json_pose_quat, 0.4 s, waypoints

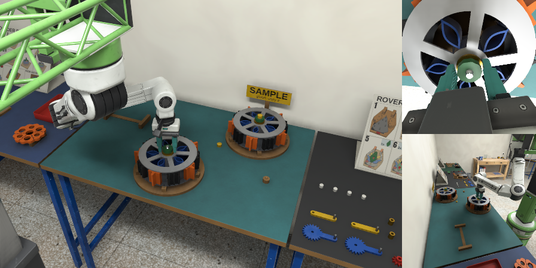R 636 -8 116, 0 0 -100, 35 -94 0, 45. Base. Camera -287 -543 984, 73 32 -60, 40 -92 0
{"arm": {"position": [0.636, -0.008, 0.116], "rotation": [0.000, 0.984, 0.176, 0.001], "gripper": 0.045}, "base": [0.000, 0.000, 0.000]}

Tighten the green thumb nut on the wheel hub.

{"arm": {"position": [0.635, -0.009, 0.116], "rotation": [0.000, 0.985, 0.172, 0.001], "gripper": 0.025}}
